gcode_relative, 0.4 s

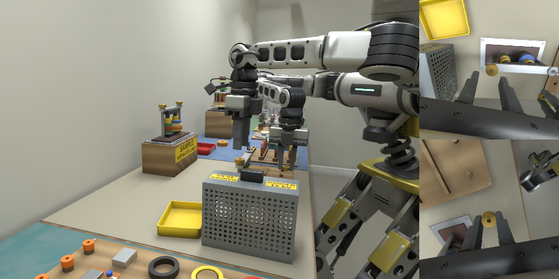R 324 -39 72, 0 0 -100, -81 59 0, 23. L 510 61 175, 0 0 -100, -65 -76 0, 36. Base. Camera 739 704 335, -22 -95 -22, -98 22 2

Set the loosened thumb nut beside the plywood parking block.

T1 G91 G1 X-2.6 Y0.4 Z-52.6 A0.0 B0.0 C0.0 S13.2
T2 G91 G1 X-1.8 Y-2.4 Z-0.3 A0.3 B0.0 C-0.5 S35.6
